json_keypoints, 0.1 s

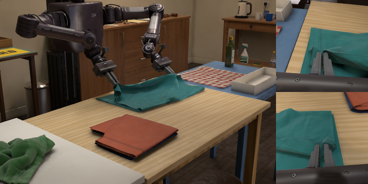R 508 -209 86, 76 -5 -65, -6 -100 0, 9. L 611 150 63, 84 -5 -53, -6 -100 -1, 3. Base. Camera 1639 -1479 582, -59 75 -30, 79 61 -1
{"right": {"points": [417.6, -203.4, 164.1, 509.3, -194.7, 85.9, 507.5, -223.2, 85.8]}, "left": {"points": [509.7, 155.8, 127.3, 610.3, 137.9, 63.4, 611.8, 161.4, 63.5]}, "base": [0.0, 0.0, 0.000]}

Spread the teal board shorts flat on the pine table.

{"right": {"points": [400.6, -203.0, 147.3, 492.1, -196.2, 69.1, 490.6, -220.8, 69.0]}, "left": {"points": [500.3, 156.9, 117.1, 601.4, 140.8, 53.6, 602.6, 160.7, 53.7]}, "base": [-0.2, 0.2, 0.000]}
